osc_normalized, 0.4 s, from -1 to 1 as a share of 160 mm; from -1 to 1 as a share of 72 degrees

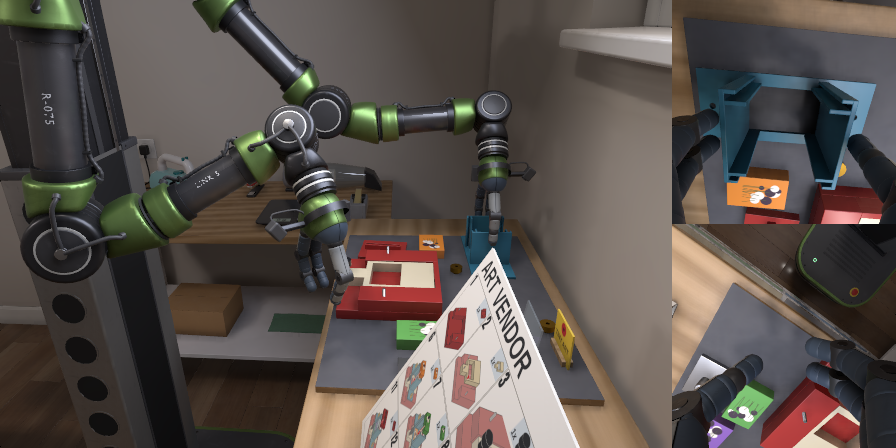R 369 -172 125, 0 0 -100, -65 76 0, 34, tips 0 -26 146, 12 26 146, -12 25 147. L 669 167 85, 0 0 -100, -1 -100 0, 105, tips 0 62 145, 12 -60 147, -12 -61 146. Base. Camera 479 -817 506, -13 91 -39, 99 12 -5

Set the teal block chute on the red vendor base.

[0.000, 0.000, 0.000, 0.000, 0.000, 0.000, 0.45, 0.000, 0.000, 0.000, 0.000, 0.000, 0.000, 0.000, 0.000, 0.000, 0.003, -0.001, -0.005, 0.000, 0.000, 0.000, -0.44, 0.000, -0.037, 0.000, 0.000, 0.036, 0.001, 0.000, 0.037, -0.003, 0.000, 0.000, 0.000]
